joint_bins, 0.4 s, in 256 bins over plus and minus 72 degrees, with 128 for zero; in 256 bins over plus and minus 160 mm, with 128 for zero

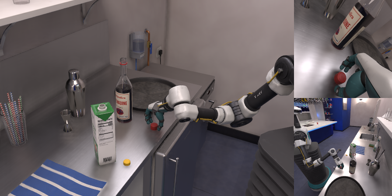R joints 4 33 113 -6 -101 69, 400 -467 23, 3 -6 -100, 38 -92 7, 45, tips 15 17 124, 24 77 125, 6 77 125, -10 40 66, -22 39 60. Torso joints 379. Camera 763 513 746, -27 -83 -49, -95 30 2

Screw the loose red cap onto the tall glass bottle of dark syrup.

128 128 128 128 128 128 91 128 132 128 128 122 128 128 123 128 128 128 128 128 128 128 128
